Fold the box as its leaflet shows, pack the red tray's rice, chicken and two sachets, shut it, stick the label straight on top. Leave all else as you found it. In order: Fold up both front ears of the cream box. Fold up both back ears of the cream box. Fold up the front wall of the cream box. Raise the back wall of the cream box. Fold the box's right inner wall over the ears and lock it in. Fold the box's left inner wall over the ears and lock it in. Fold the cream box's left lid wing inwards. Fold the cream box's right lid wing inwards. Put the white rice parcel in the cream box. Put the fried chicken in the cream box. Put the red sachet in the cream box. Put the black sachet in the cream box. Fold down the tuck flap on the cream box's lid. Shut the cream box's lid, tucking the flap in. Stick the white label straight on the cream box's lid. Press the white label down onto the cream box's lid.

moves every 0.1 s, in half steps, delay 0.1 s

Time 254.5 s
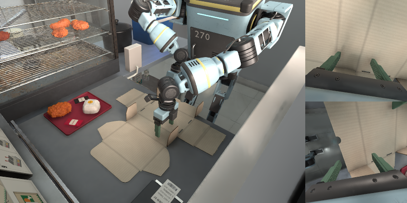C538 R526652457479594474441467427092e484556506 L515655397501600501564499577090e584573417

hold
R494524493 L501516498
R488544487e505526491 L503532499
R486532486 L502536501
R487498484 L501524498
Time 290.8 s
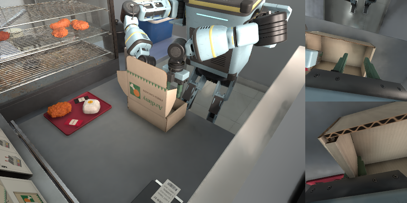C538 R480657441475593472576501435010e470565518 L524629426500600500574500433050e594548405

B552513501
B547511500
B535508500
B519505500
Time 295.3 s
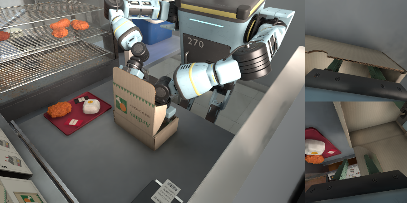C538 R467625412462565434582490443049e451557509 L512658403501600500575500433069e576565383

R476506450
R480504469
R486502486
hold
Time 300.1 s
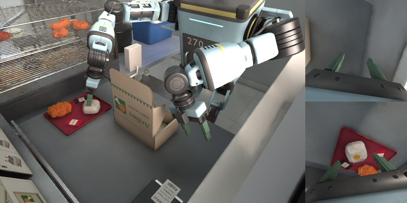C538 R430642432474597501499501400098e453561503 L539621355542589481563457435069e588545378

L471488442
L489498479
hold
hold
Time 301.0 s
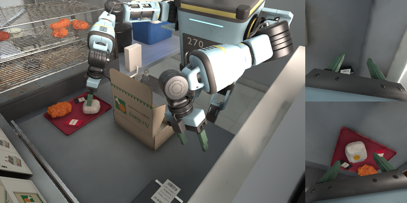C538 R430642432474596501500501400098e453561503 L534619345538590481565459436069e583548380

hold
hold
R489532500
R481560499
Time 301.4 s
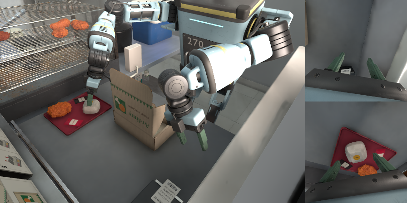C538 R430642432474596500500500400098e453561503 L533619345538590481565459436069e583548380

R485560499
R493538497499498502500
R496530500
R497528501
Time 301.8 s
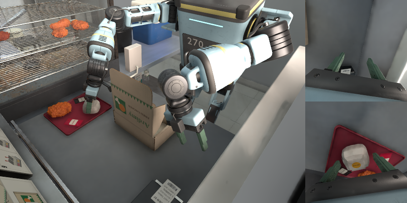C538 R427653432473596501501501400098e453567501 L533619345538590481565459436069e583548380

R500518500
hold
hold
hold
hold
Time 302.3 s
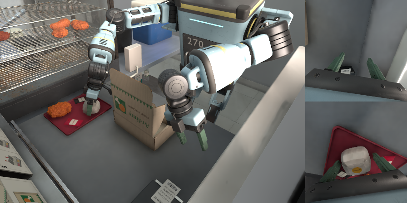C538 R427656432473596500501501400098e454570500 L533619345538590481565459436069e583548380

hold
R498498499
hold
R500498500
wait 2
R500500500500500500468
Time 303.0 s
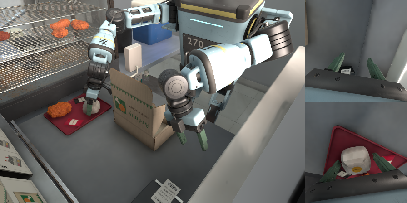C538 R427656432473596500501500400098e454569500 L533619345538590481565459436069e583548380

hold
hold
hold
hold
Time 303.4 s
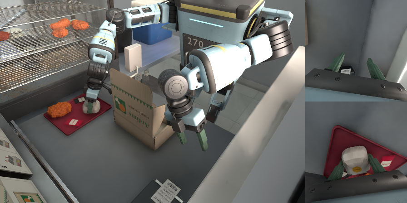C538 R427656432473596500501501400067e454569500 L533619345538590481565459436069e583548380

hold
R500466500
R504432501e493454512
R525418507500492500500
R555430519503482499500
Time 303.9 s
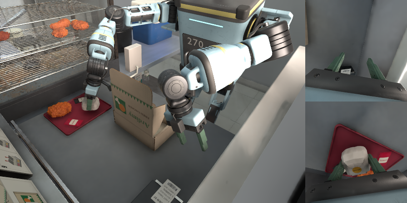C538 R427649432473596500501500400067e453565502 L533619345538590481565459436069e583548380

R588448527500470500500
R614462533500460500500
R628472534501456498500
R630474524501454498500
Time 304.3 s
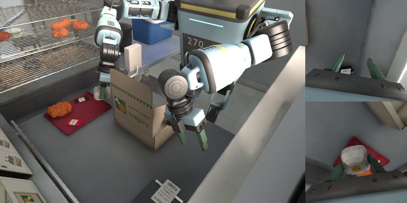C538 R444637437474596495521500402067e450555511 L533619345538590481565459436069e583548380

R625482486500454500500e513476473
R619492447500454500500
R615498422501456498500
R611502416503458499500
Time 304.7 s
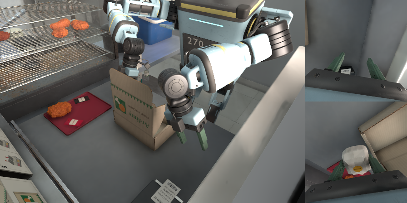C538 R471632435477596486553500415067e452550507 L533618346538590481565459436069e583548381

R603500409500464500500
R595502403498472499500e560510403 L500498500
R582502392498484499500e569514404
R567508386e579524406
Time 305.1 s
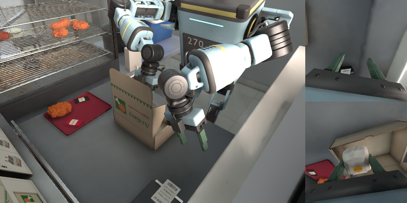C538 R493633415482596481573500432067e463553486 L533619345538590481565459436069e583548381

R546536408
R528564438500500500500
R510588469
R498592489
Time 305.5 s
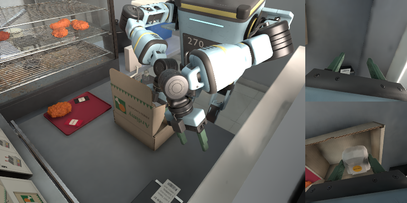C538 R504641396483597481575500434067e478561470 L534619345538590481565459436069e583548380

R494570500
R497540501
R497516501
R499506502
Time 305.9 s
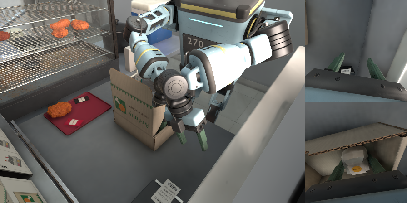C538 R504655394483597481575500434067e481570467 L533619345538590481565459436069e583548380

hold
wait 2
R500500500
hold
hold
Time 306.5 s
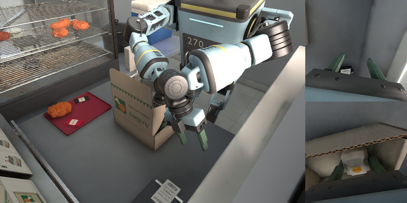C538 R504656394483596480575500434067e481571467 L533619345538590481565459436069e583548380

hold
R499500502500500500519
hold
hold
hold
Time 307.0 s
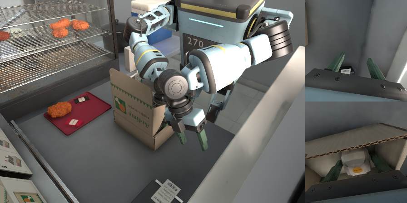C538 R504656395483596480575500434086e481571468 L533619345538590481565459436069e583548380

R501496498
R504458506
R510408519
R497396548
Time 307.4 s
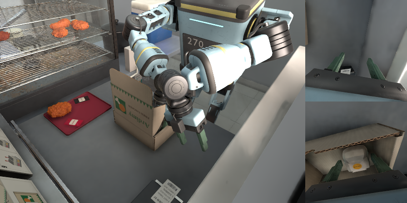C538 R505650395483596480575500434086e480568468 L533619345538590481565459436069e583548380

R478418579
R456450603
R444470613
R428486610500518500500
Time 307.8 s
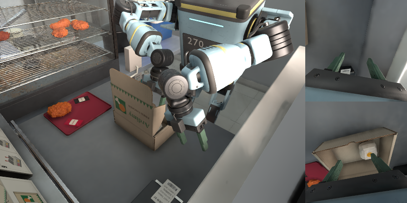C538 R499634413482596480575500434086e468555480 L533619345538590481565459436069e583548380

R413494599499540504500e447478589
R402498593498554506500
R397498585498558506500
R389502573498554506500
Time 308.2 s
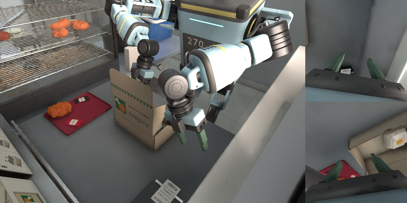C538 R480632434475595484552500415086e456550499 L533619345538591481565459436069e583548380

R384504558498546506500
R379508526500528506500e486504548
R375512491e493506525
R373514469499498502500e496514505
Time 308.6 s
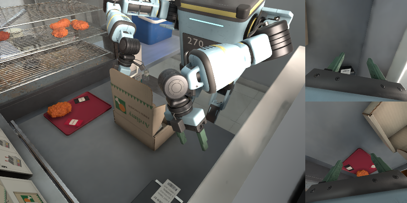C538 R455633443467594491527500404086e450551514 L533618345538590481565459436069e583548381

R372518466499494502500
R372514464498488506500
R375512463496482509500
R375516463494476510500
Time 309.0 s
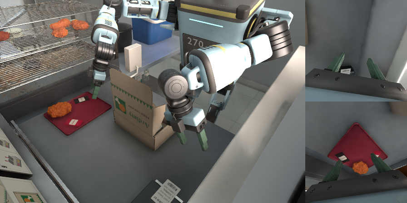C538 R428637436466593489533500406086e449555514 L533618345538590481565459436069e583548380

R376516461493470512500
R385514465493472512500
R399512468494474510500
R414510472496478509500
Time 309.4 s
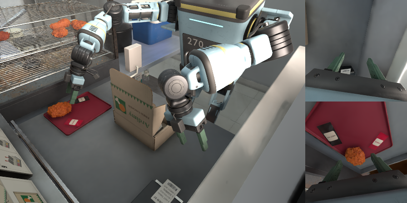C538 R402640429462590478550500413086e450563509 L533619345538590481565459436069e583548380

R451506481497486507500
R486502491
hold
hold
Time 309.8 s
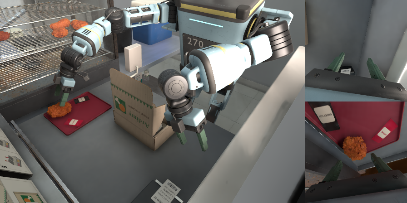C538 R393641426461588473557500418086e452569504 L533619345538590481565459436069e583548380

R501500498
hold
R499500497
hold
R501500498
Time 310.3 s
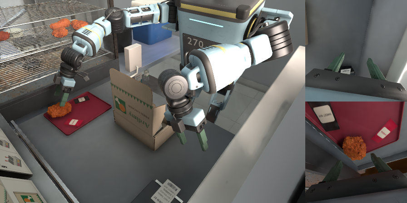C538 R393641426461588473557500418086e453569503 L533619345538590481565459436069e583548380

hold
hold
R500506500500500500524
R493532497
R485556494
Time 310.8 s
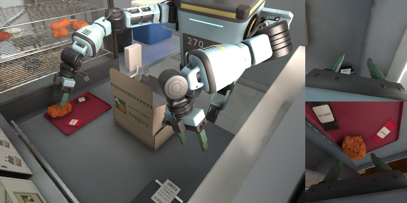C538 R393642426461588473557500418086e453570503 L533619345538590481565459436069e583548380

R489556496
R493538497
R494528498
R498528499
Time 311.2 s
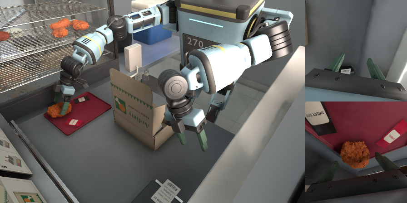C538 R390652425461588473557500418110e456578497 L533619345538590481565459436069e583548380

R498518499
hold
hold
hold
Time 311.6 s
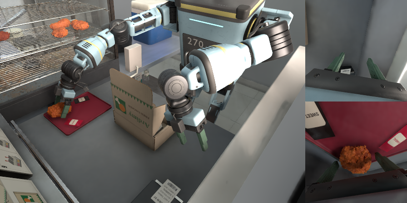C538 R390656425461588473557500418110e458581495 L533619345538590481565459436069e583548380

hold
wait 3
R499498502500500500497
hold
R500500500500500500497
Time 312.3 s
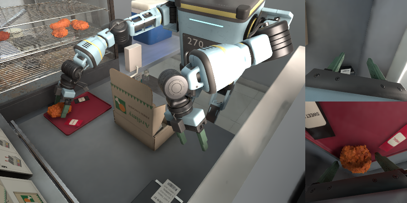C538 R390655425461588473557500418107e458581495 L533619345538590481565459436069e583548380

R501502498500500500497
hold
R500500500500500500497
hold
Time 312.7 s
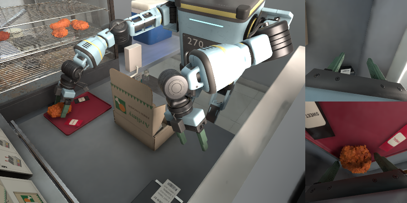C538 R390656425461588473557500418101e458581495 L533619345538590481565459436069e583548380

R500498500500500500497
R500500500
R500500500500500500497
hold
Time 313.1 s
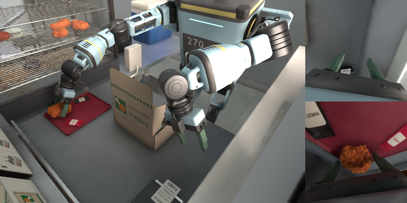C538 R390656425461588473557500418095e458581495 L533619345538590481565459436069e583548380

R500500500500500500497
hold
R500500500500500500497
hold
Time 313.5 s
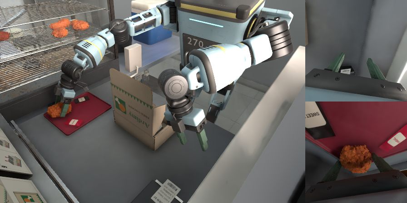C538 R390656425461588473557500418089e458581495 L533619345538590481565459436069e583548380

R500500500500500500497
hold
R500500500500500500497
hold
